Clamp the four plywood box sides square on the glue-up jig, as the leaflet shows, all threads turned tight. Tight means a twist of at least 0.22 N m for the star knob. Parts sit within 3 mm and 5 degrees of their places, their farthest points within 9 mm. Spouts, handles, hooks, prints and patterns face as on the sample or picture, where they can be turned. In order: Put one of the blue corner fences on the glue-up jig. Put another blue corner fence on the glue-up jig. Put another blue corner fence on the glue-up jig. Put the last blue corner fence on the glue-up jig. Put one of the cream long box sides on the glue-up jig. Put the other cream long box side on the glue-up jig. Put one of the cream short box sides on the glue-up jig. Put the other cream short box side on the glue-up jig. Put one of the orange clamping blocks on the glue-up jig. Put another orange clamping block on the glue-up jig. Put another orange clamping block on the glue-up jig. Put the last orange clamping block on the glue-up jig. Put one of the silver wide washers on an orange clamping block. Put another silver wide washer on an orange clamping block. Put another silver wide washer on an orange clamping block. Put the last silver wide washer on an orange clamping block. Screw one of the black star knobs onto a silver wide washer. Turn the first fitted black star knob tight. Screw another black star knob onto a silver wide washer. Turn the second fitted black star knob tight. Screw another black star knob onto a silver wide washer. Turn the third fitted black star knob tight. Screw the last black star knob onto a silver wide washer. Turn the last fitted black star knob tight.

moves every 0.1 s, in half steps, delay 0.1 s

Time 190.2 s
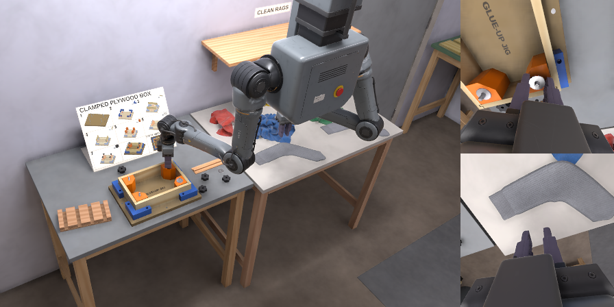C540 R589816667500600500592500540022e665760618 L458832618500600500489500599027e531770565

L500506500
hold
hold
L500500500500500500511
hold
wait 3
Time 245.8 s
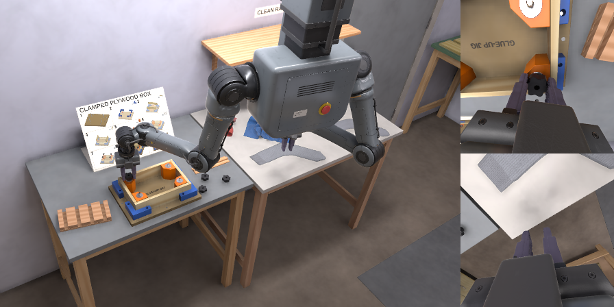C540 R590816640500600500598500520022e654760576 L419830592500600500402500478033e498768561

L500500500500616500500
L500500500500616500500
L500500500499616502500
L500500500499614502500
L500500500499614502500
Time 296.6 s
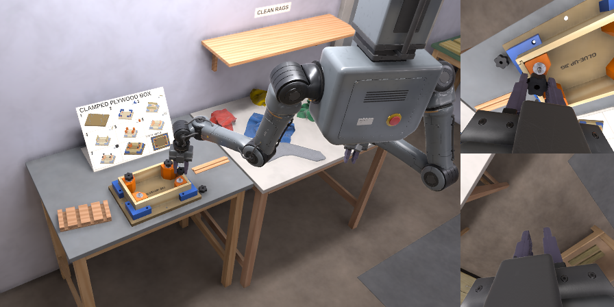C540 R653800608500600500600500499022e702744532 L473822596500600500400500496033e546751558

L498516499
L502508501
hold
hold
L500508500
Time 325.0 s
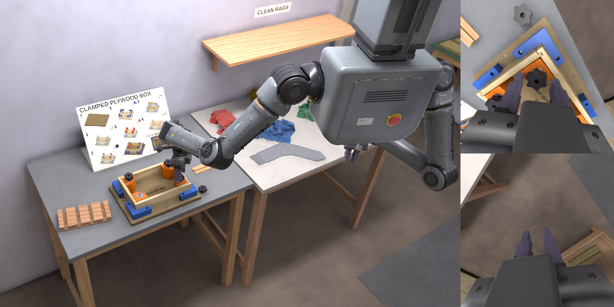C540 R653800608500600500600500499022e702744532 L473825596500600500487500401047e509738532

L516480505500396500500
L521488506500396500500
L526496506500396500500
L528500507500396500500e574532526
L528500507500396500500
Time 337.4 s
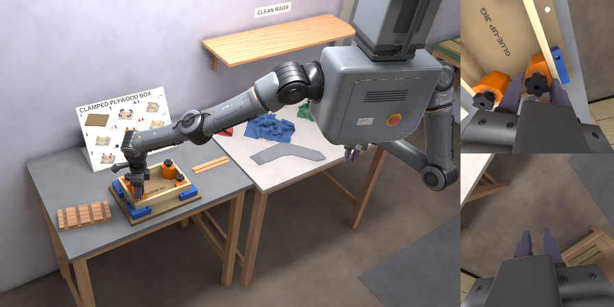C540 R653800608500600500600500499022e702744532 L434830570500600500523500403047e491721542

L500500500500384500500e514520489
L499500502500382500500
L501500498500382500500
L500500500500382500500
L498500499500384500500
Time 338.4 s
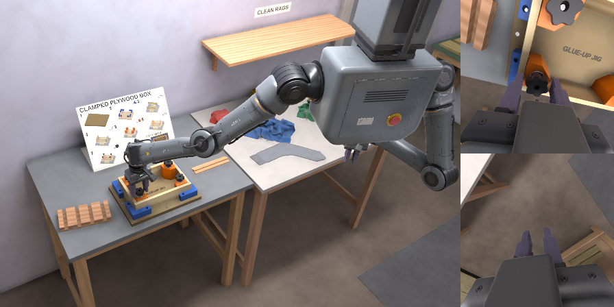C540 R653800608500600500600500499022e702744532 L434830570500600500561500579047e502733539

L500500500500384500500
L500500500500382500500
L500500500500382500500
L499500502499384502500
L500502500499384502500
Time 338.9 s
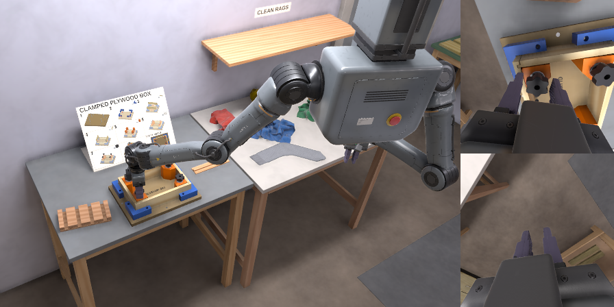C540 R653800608500600500600500499022e702744532 L434829570500600500465500594047e510739541

L500500500500384500500
L500500500500384500500
L500500500499384502500
L500500500499384502500
L502500501500384500500
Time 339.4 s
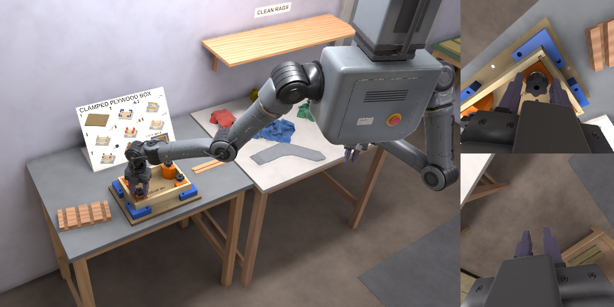C540 R653800608500600500600500499022e702744532 L434830570500600501400500498047e517742551

L500500500500384500500
L500500500498384499500e489486532
L500500500497384500500
L498500499497384500500
L500500500500392500460
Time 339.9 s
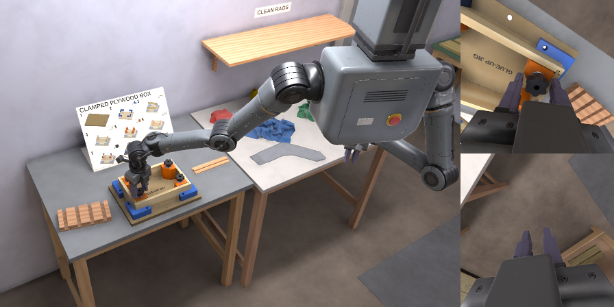C540 R653800608500600500600500499022e702744532 L434830570500600500458500409047e513738561

L500498500500434500460
L500500500498478499460
L500502500498498499460
L500500500500502500467
hold
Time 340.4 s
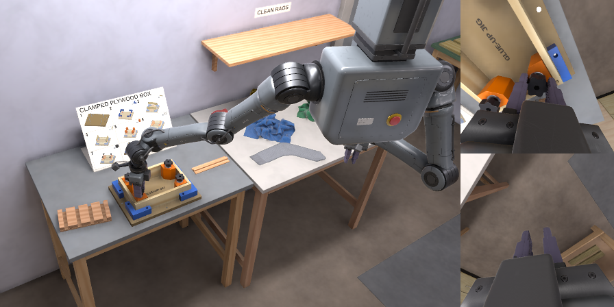C540 R653800608500600500600500499022e702744532 L434830570500600500487500401033e511735564

hold
hold
L497500500500550500500e514516483
L497500500499600502500
L497500500499616502500
L497500500500618500500
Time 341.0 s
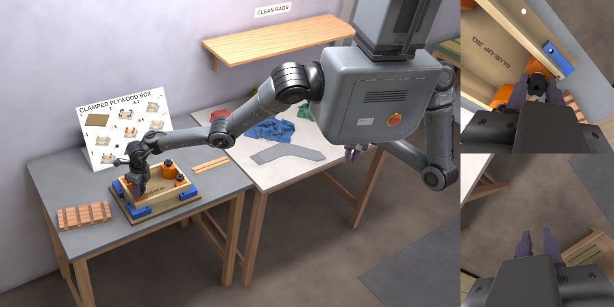C540 R653800608500600500600500499022e702744532 L434830570500600500442500418033e515739559

L497500500499620502500
L499500502499620502500
L499500502499618502500e501508460
L499500502500618500500
L499500502500618500500
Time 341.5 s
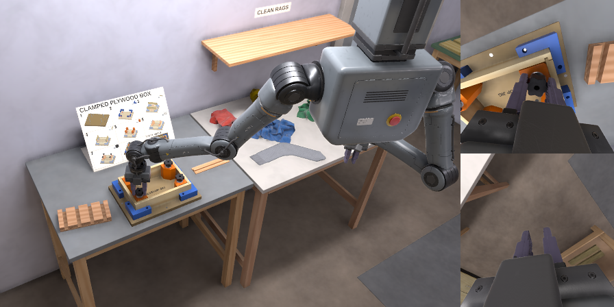C540 R653800608500600500600500499022e702744532 L434830570500600500401500516033e516742549

L499500502500620503500
L499500502502618501500
L500500500500616500500
L500500500500616500500
L500500500500618500500e463474475
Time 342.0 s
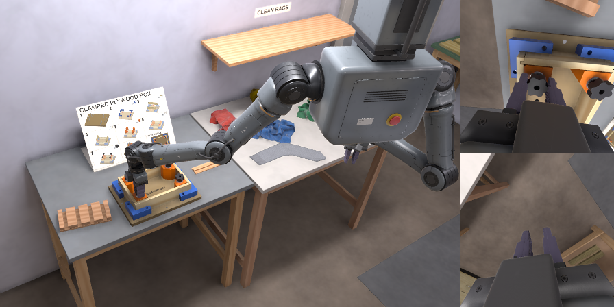C540 R653800608500600500600500499022e702744532 L434830570500600500473500596033e510739542

L502500501500618500500
L502500501500616500500
L502500501500616500500
L500500500500616500500
L500500500500616500500
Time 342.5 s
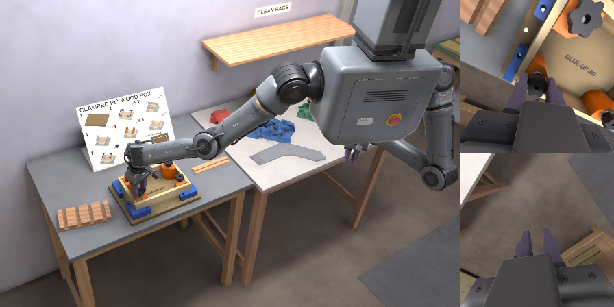C540 R653800608500600500600500499022e702744532 L434830570500600500567500574033e501732539

L500500500500618500500
L500500500500616500500
L500500500500616500500
L500500500500618500500
L500500500500618500500
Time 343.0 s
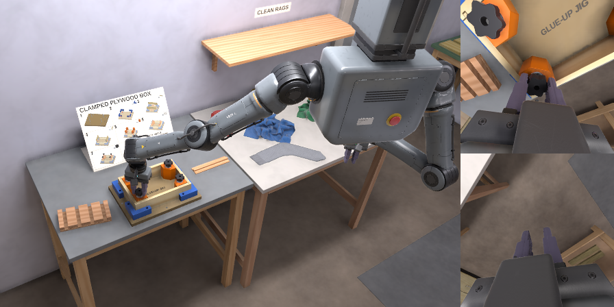C540 R653800608500600500600500499022e702744532 L434830570500600500592500461033e494724540

L500500500500616500500
L500500500500616500500
L500500500500618500500
L498500499500610500514
L498500499500566500500
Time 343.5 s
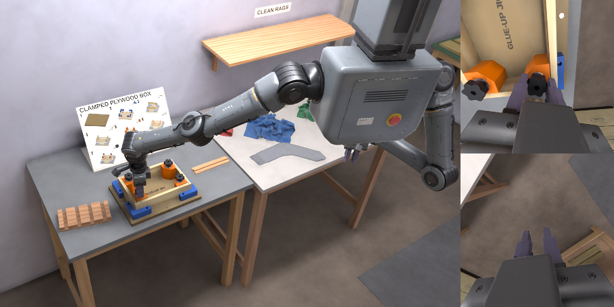C540 R653800608500600500600500499022e702744532 L434830570500600500506500400033e490720543

L500500500500522500500
hold
L500500500500500500500
hold
hold
hold
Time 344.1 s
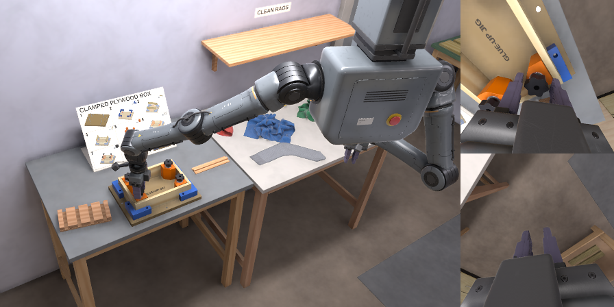C540 R653800608500600500600500499022e702744532 L434830570500600500486500401047e490719543

L499500502500450500500
L499500502500400500500e510514490
L500500500500384500500
L501500498500382500500
L499500502500382500500
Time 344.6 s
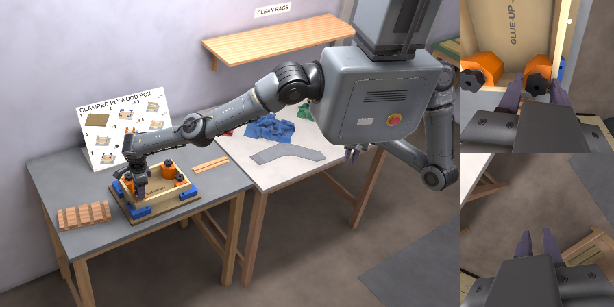C540 R653800608500600500600500499022e702744532 L434830570500600500554500416047e492722541

L500502500500382500500
L500500500500382500500
L500500500500384500500e520524491
L500500500500384500500
L501502498500382500500
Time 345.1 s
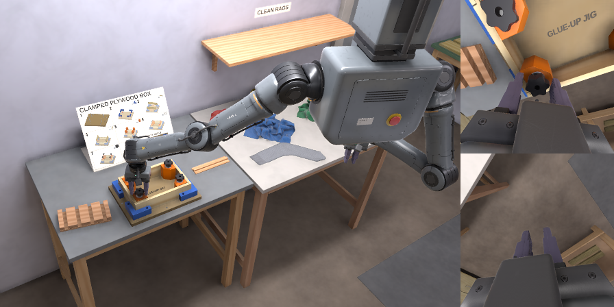C540 R653800608500600500600500499022e702744532 L434830570500600500597500523047e497728539

L499500502500382500500
L499500502500384500500
L500500500500384500500
L501500498500382500500
L500500500500382500500
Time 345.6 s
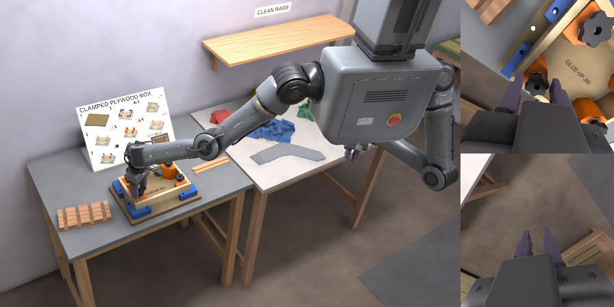C540 R653800608500600500600500499022e702744532 L434830570500600500521500598047e505735539

L500500500500384500500
L500500500499384502500
L500502500499384502500
L500502500500384500500
L499500502500384500500
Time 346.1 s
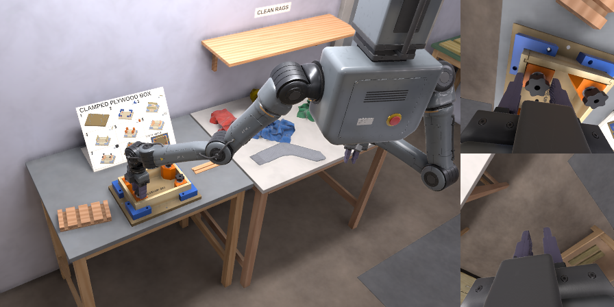C540 R653800608500600500600500499022e702744532 L434830570500600500428500570047e513741544

L500500500499384502500
L500500500499384502500
L500500500499384502500
L499498502499384502500
L500500500500384500500
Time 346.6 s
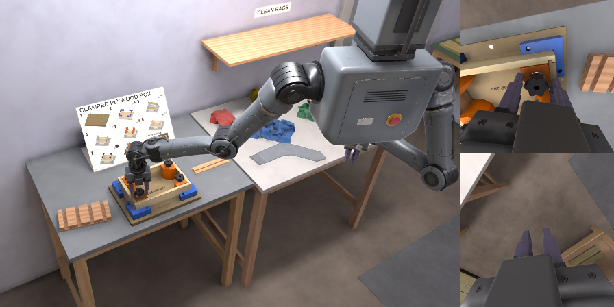C540 R653800608500600500600500499022e702744532 L434830570500600501410500456047e516741555

L500500500498384499500
L500500500498384499500e479476532
L499498502500392500460
L501500498498432499460
L500500500498476499460
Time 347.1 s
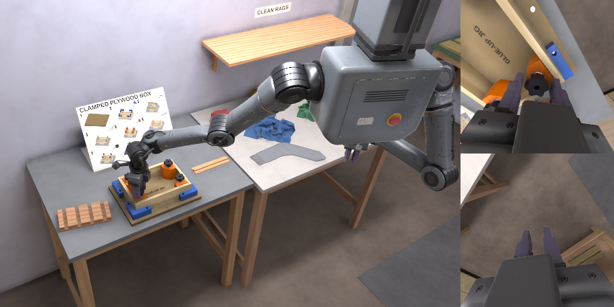C540 R653800608500600500600500499022e702744532 L434830570500600501483501402047e512736562

hold
L500500500499502502460
hold
L500500500
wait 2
L500500500500550500500
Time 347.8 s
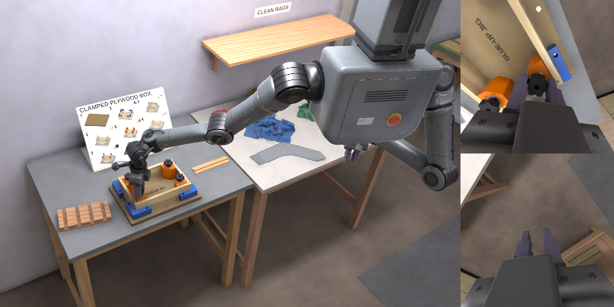C540 R653800608500600500600500499022e702744532 L434830570500600500487500401033e511735563

L498500499500600500500
L498500499500618500500e523528462
L500500500500618500500
L500500500500618500500
L500500500500618500500
